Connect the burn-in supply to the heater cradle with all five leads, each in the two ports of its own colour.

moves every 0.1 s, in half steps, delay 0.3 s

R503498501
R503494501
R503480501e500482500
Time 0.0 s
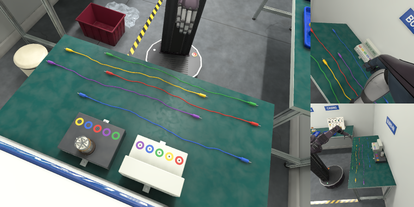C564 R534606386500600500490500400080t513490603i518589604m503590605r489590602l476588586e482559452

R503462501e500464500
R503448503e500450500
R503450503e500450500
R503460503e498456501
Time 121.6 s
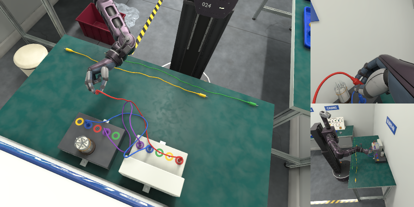C564 R456630326498537407402479493007t512529605i521548605m505549605r492534548l482534544e453598427

R494546434466528481500t503525489r499501500e610640438
R496560448480518488500e605608451
R501558466491508496500e580572468
R501546479e557546480
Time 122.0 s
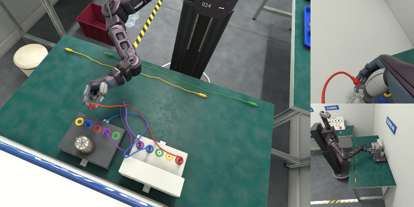C564 R454631311482511402402495517007t511529605i518549606m504549605r492535547l482535543e465624415

R504524489e530524489
R503508496
hold
hold
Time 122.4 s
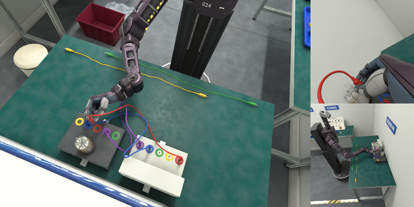C564 R453642305477506403403500523007t511529605i518549606m504549605r491536547l482535543e481640408

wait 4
R504496503
hold
hold
Rt503524490m500489495
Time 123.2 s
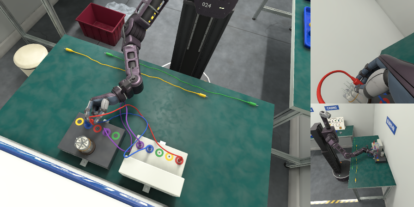C564 R454643305477506403403500523007t511529605i518549606m504549605r491536547l482535543e483641408

hold
R502504499502500499500
R502512499504500498500
R502522499506500499500e517512498
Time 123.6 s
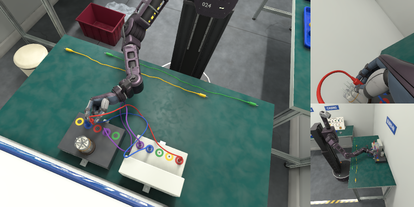C564 R454642305477506403403500523007t511529605i518549606m505549605r491536547l482535543e483641408

R502532499508500498500e526520498
R504536498e530522496
R504534498504500498500t505526489i499488495e523518497
R502530499e521514496
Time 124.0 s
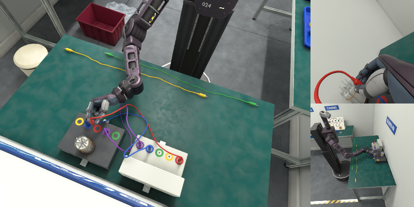C564 R453645305477509403403500523007t510529605i518548605m505549605r491536547l482535543e484642408

R500530500e520512499
R501526502e518512500
R501522502e515510499
R501512502e511508499
